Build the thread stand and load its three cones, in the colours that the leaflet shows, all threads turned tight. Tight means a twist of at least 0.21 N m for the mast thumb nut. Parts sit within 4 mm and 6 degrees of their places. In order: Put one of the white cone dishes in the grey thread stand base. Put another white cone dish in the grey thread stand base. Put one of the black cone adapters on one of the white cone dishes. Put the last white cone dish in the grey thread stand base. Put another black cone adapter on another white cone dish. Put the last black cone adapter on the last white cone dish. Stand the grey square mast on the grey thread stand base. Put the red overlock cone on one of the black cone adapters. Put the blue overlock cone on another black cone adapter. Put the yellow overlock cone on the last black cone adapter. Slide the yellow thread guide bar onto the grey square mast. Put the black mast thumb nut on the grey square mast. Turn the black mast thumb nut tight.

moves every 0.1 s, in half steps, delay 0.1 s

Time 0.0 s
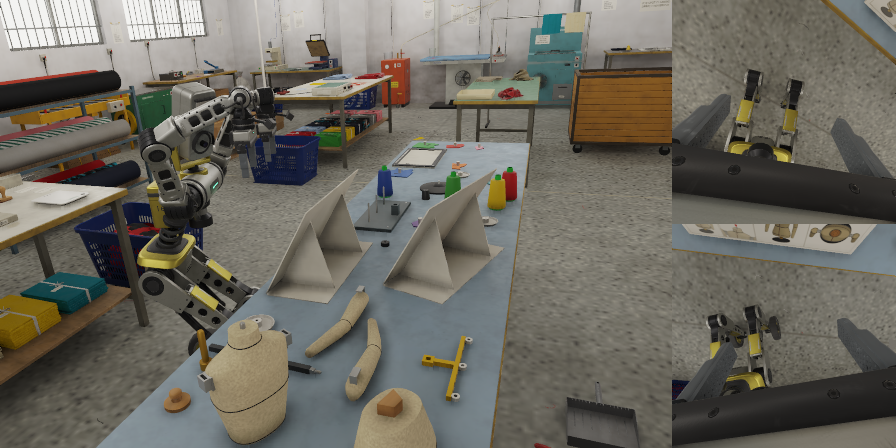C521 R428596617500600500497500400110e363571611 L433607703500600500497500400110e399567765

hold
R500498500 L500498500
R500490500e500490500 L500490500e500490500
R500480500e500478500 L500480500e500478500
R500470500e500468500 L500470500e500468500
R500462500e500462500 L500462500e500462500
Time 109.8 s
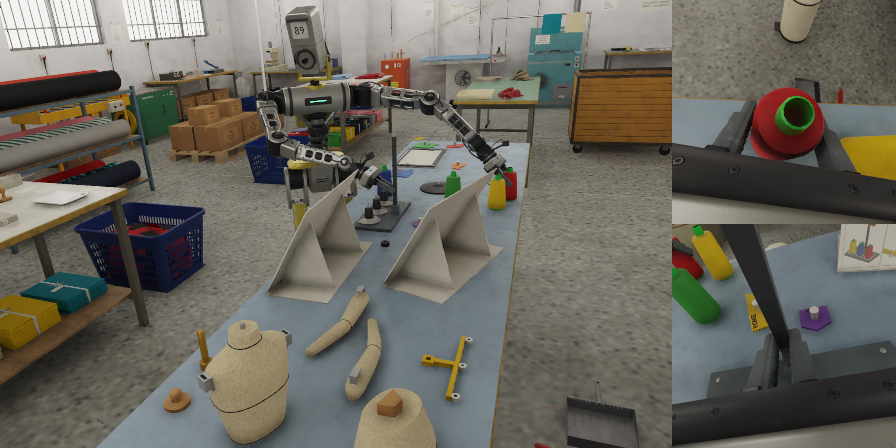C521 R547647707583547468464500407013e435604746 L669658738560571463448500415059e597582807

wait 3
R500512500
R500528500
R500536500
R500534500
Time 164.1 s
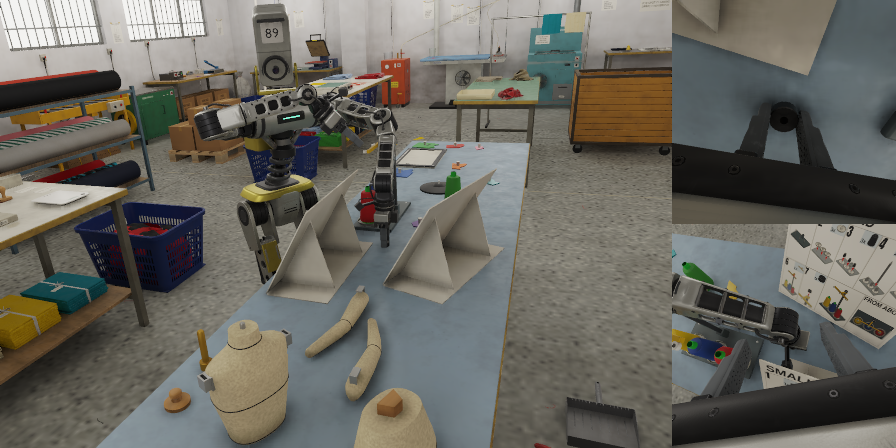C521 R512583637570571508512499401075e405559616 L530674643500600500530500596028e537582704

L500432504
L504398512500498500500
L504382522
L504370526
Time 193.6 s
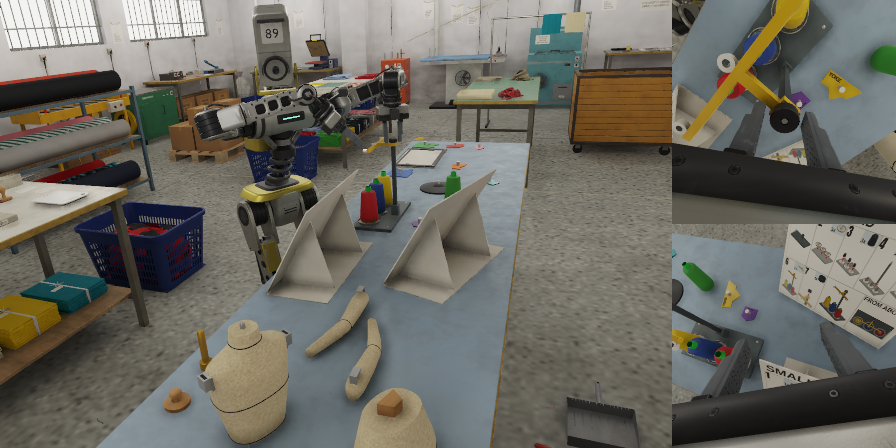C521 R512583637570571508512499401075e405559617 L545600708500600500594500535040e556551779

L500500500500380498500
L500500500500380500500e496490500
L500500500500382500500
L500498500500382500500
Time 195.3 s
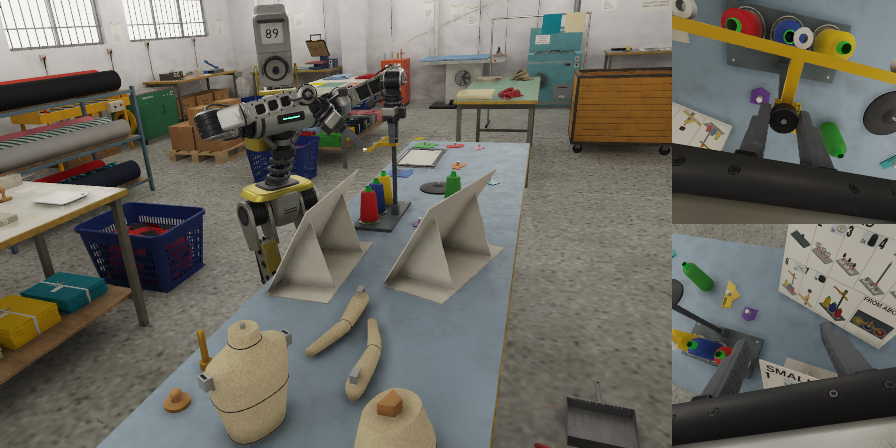C521 R512583637570571508512499401075e405559617 L546600707500600501559499581029e556550778

L500500500498610500500
L500500500498610500500
L500500500500610502500
L500500498500610502500e502506500
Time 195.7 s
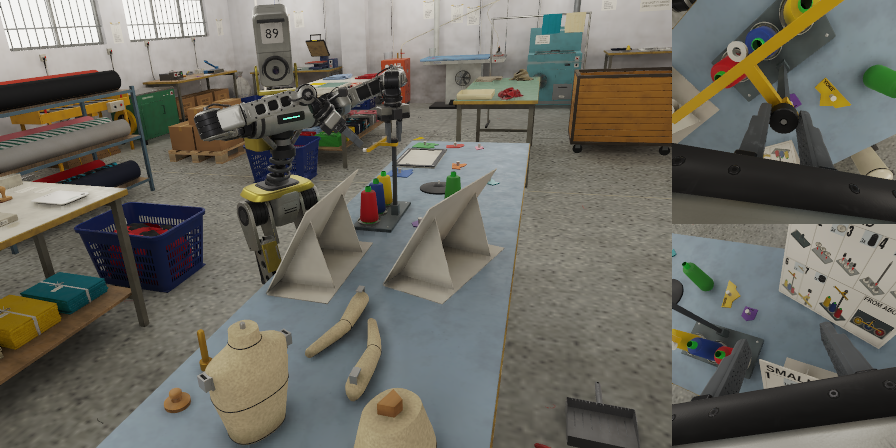C521 R512583637570571508512500401075e405559617 L546600708501600500599499512029e556552778

L498500500500610502500
L498500500500610502500
L498500500500610502500e502506500
L498500500500608502500
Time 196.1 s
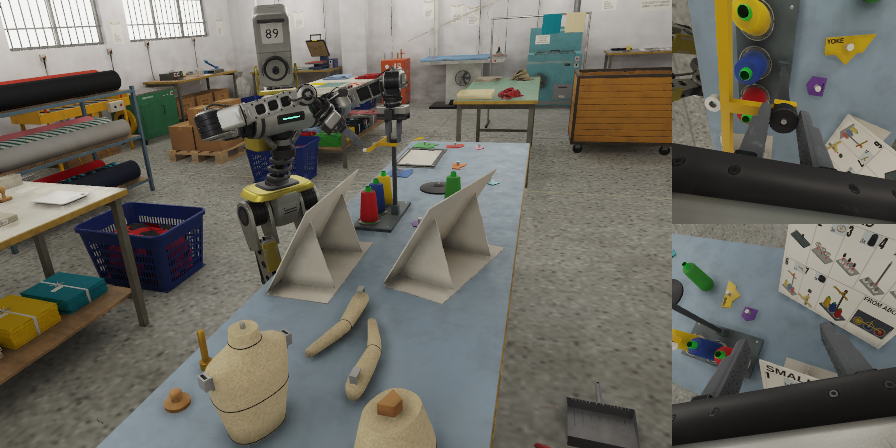C521 R512583637570571508512499401075e405559617 L546600707501600500576499435029e557553778

L498500500500608502500
L500500500500610502500e500502500
L500500500502610500500
L498500500502610500500
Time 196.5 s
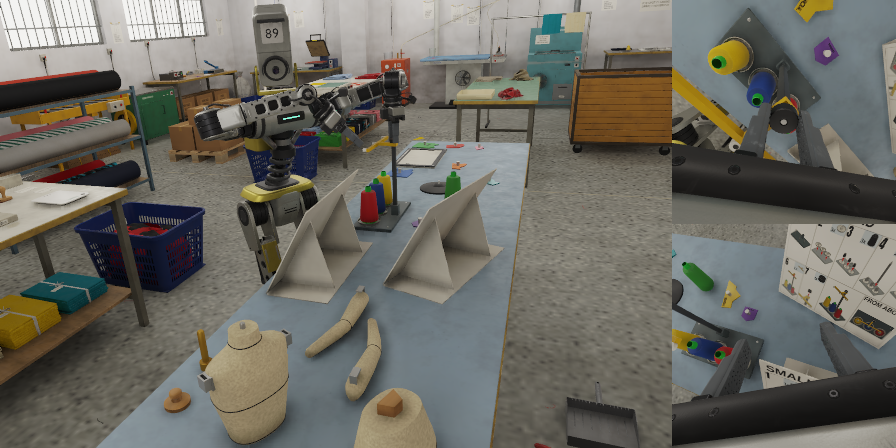C521 R512583637570571508512499401075e405559617 L546600707500600499505499400029e557554778

L500500500500610500500
L500500500500604500500
L500500500500568500500
L498500500500530500500
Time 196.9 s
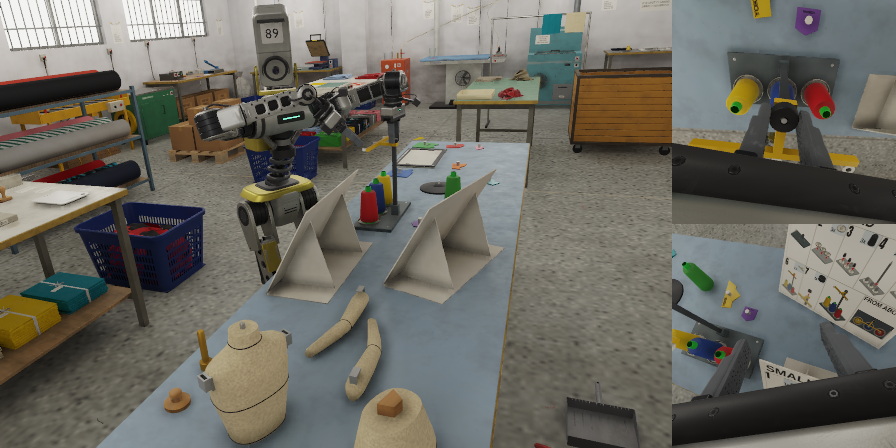C521 R512583637570571508512499401075e405559617 L546601707500600500437500422029e558556778

hold
hold
L502500498500492502500e498492502
L504500498500484502500
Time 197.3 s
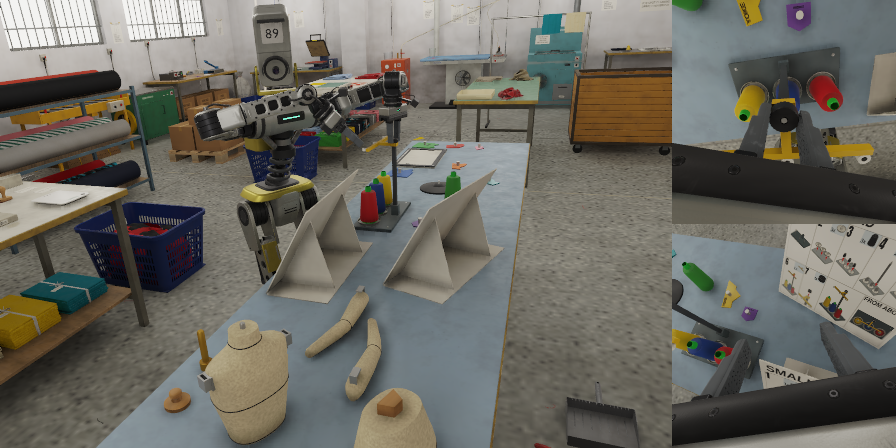C521 R512583637570571508512499401075e405559617 L546601707500600500433500426029e558556778

L506500498500486502500
L506500498500494502500
L502500500
L496500500
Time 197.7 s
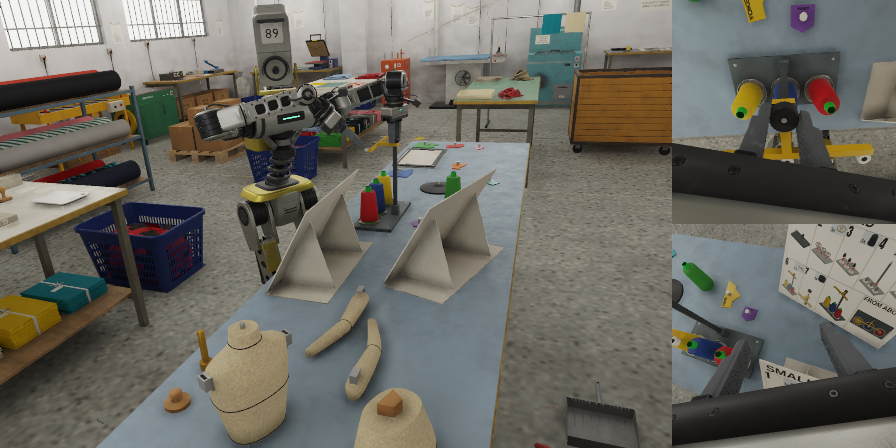C521 R512583637570571508512499401075e405559617 L547600707498600500438499421029e557555778

L494500502
L494500502
hold
L496500500
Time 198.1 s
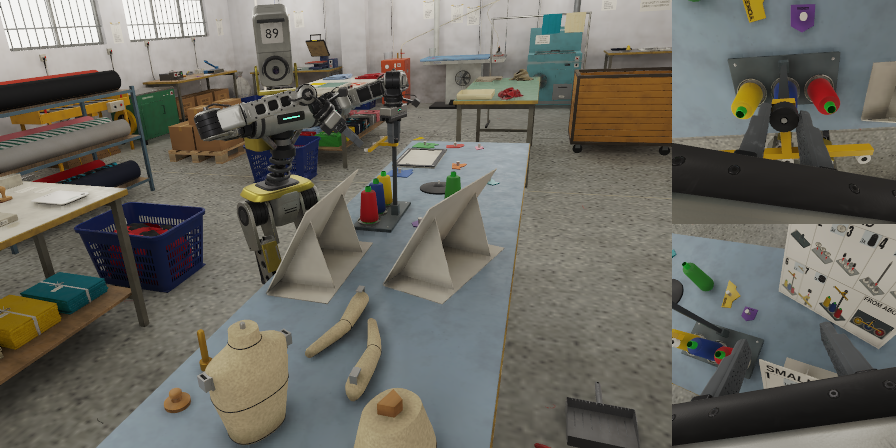C521 R512583637570571508512499401075e405559617 L546601707499600500439500421029e557555778

hold
L498500500
L500500500500500502518
hold
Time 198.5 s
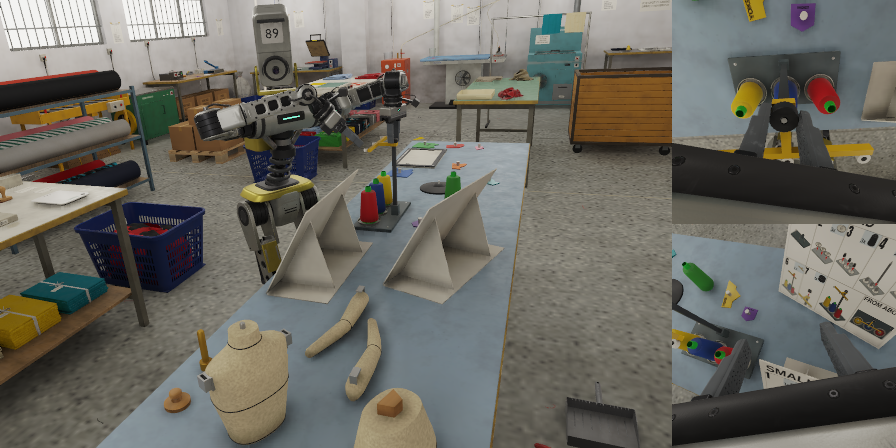C521 R512583637570571508512499401075e405559617 L546601707499600500439500421029e557555778

L500496500
L500472502498500502500
L498446508494502506500
L491436536484502526500
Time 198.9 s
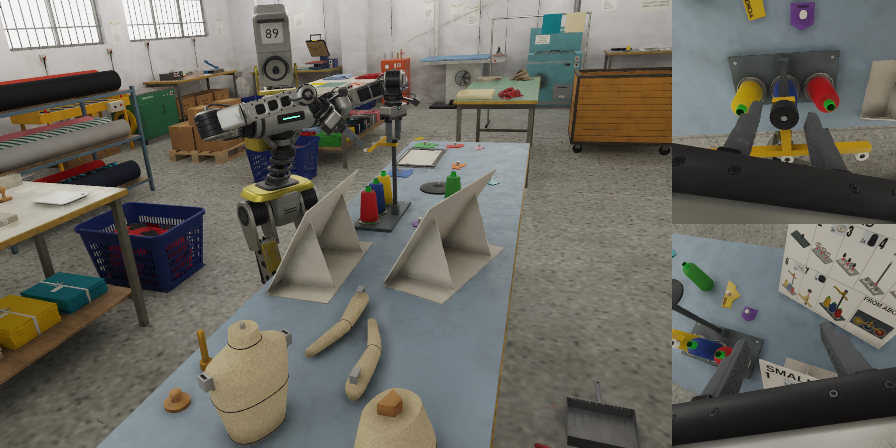C521 R512583637570571508512500401075e405559617 L546596708498600499439498421047e557555779

L487440566473502542500
L496454596469496539500
L504470604474490524500
L503484576486492510500
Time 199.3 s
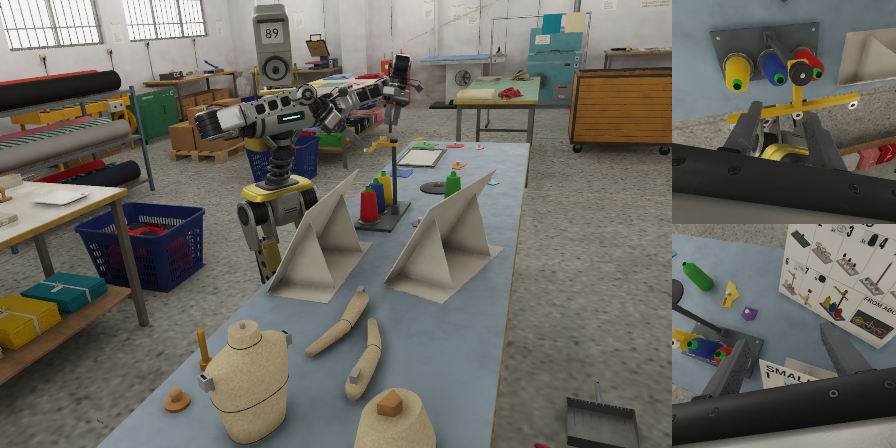C521 R512583637570571508512499401075e405559617 L545585724474594480444468424047e549569800

L501492540498494502500
L500496522502496498500
L500496522
L500496524502498496500
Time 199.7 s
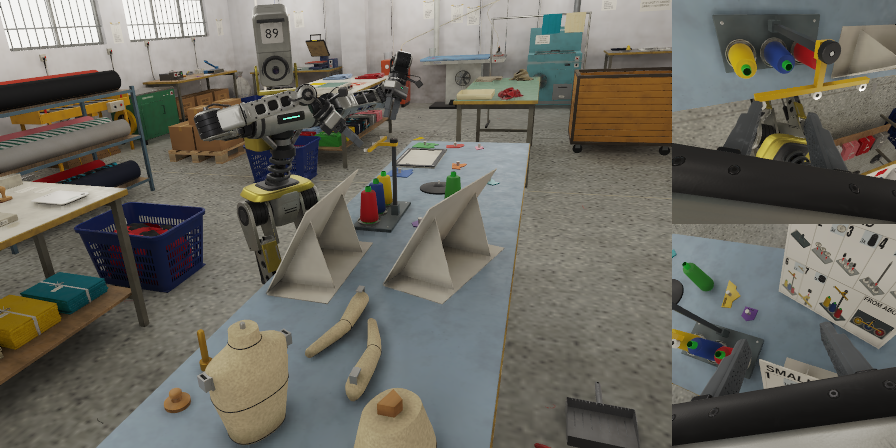C521 R512583637570571508512500401075e405559616 L545583733473593475448464423047e546573805

L500496522
L500496520502498498500
L500496522500498498500
L500496522500498496500
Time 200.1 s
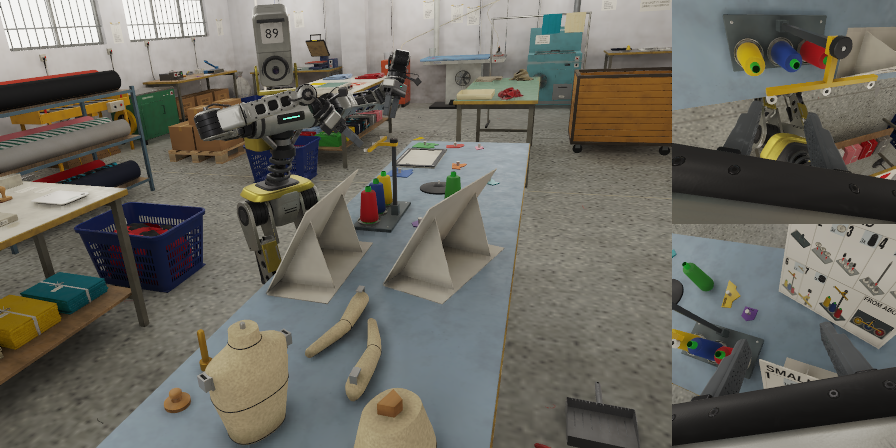C521 R512583637570571508512500401075e405559617 L545582738476594475448466422047e545575807

L500496522e490504514
Re500500500 L500494522502498498500e484492518
Re498502500 L498496522504498496500e480482520
Re500504500 L496496520508500492500e482476518
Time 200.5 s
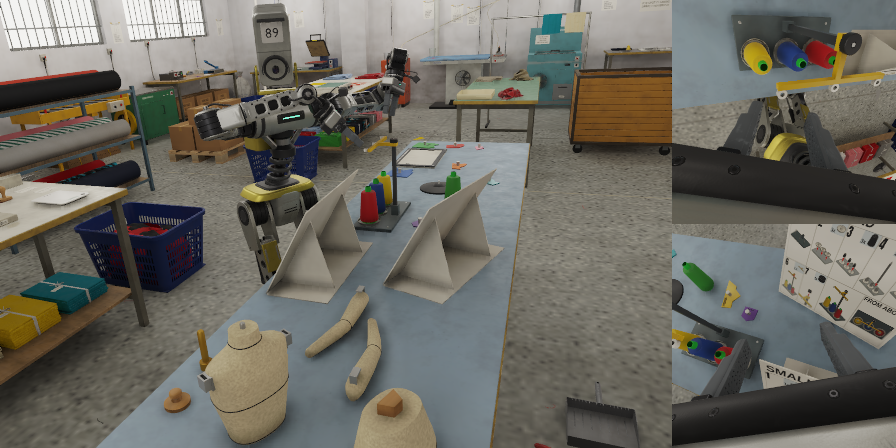C521 R512583637570571508512500401075e405559616 L545581743478595476448468421047e541574811

Re502502500 L494494520508502492500e482472516
L494496520508502492500e480474516
L494496520510502490500e478470516
L494496520510502490500e480472514
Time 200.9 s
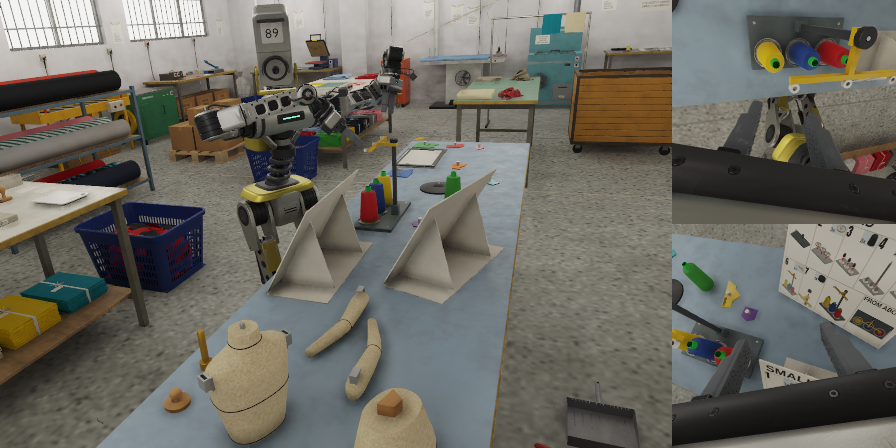C521 R512583637570571508512499401075e405559616 L544580747484597482446476420047e537568814

L494496520510502492500e480476514
L494494520508502492500e478478516
L494496522510502490500e480478512
L492502518514506488500e482472508
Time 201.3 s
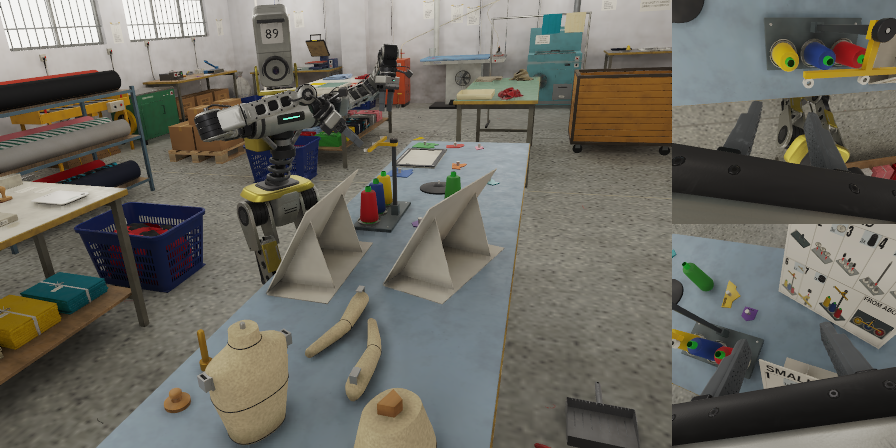C521 R512583637570571508512499401075e405559616 L543579751491599489443486419047e533563817

L488508514520510486500e488468502
L490508510516508490500
hold
hold
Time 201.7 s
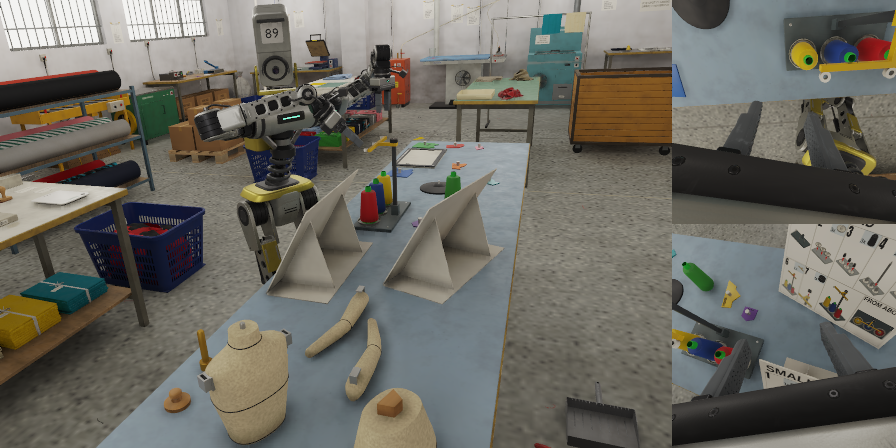C521 R512583637570571508512500401075e405559616 L541580754499600500438500421047e531558817

hold
hold
hold
hold
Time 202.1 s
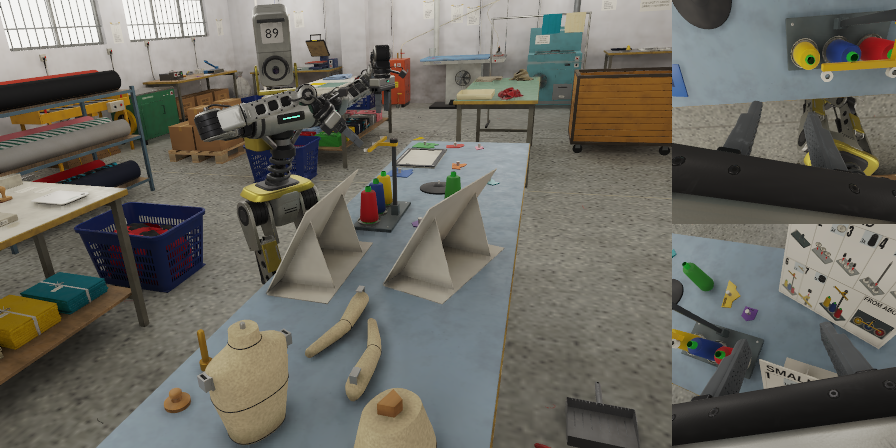C521 R512583637570571508512500401075e405559616 L541580754499600500438499421047e531559817

hold
hold
hold
hold
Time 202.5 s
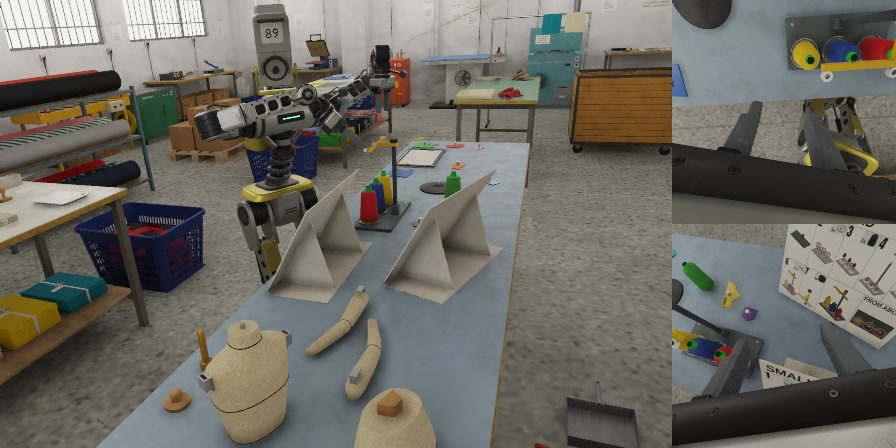C521 R512583637570571508512499401075e405559616 L541580754499600500438499421047e531559817

hold
hold
hold
hold
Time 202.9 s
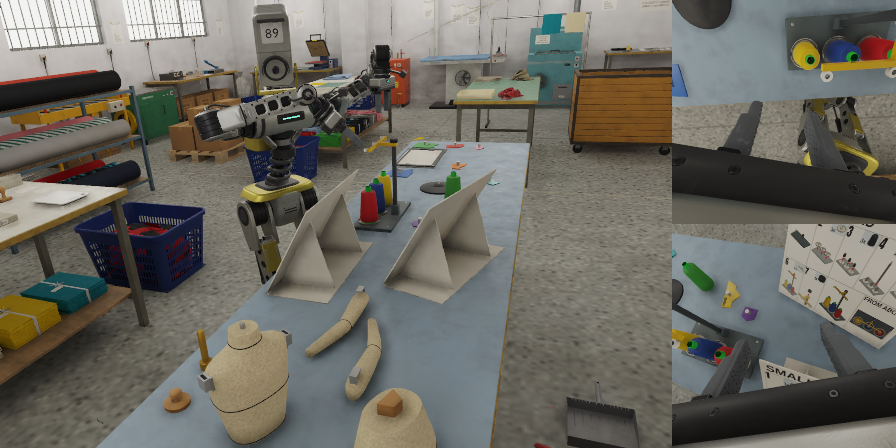C521 R512583637570571508512499401075e405559616 L541580754499600500438499421047e531559817

done
